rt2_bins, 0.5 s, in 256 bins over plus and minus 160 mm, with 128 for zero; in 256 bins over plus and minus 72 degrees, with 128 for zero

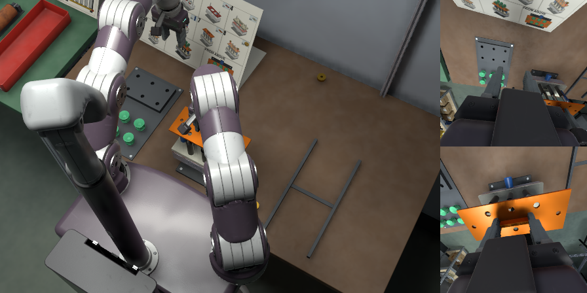R 364 86 230, 0 0 -100, 0 -100 0, 60. L 550 322 291, 0 0 -100, 1 -100 0, 46. Base. Camera -238 -363 1573, 38 26 -89, 52 -85 -3

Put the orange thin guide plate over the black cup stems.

0 127 130 127 128 128 128 121 128 128 128 128 128 128 131 128 128 128
